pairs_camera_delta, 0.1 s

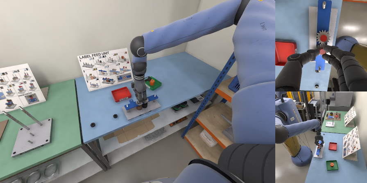R 9 50 750, 0 72 69, 44 62 -65, 7, tips 0 -15 176, 15 16 178, -15 14 177. Base. Camera 673, 0 -72 -70

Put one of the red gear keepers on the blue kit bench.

position x=+1 y=-4 z=-5 grip=-7 thumb thumb_x=+0 thumb_y=+18 thumb_z=-9 index index_x=+0 index_y=-14 index_z=-5 middle middle_x=+0 middle_y=-12 middle_z=-5 | base forward=+0 left=+0 turn_left=+0.0
